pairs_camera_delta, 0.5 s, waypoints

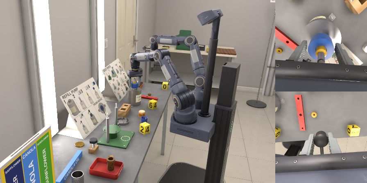R 133 -226 2361, -3 94 35, 24 -33 91, 31. L -24 -54 2181, -3 93 35, -92 11 -38, 66. Base. Camera 1667, 3 -93 -35

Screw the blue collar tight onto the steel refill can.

R: position x=+0 y=+0 z=+0 rotation rx=-0.2 ry=-0.2 rz=+0.0 grip=-31 | L: position x=+0 y=+0 z=+1 rotation rx=+1.9 ry=-58.2 rz=-22.0 | base forward=+0 left=+0 turn_left=+0.0
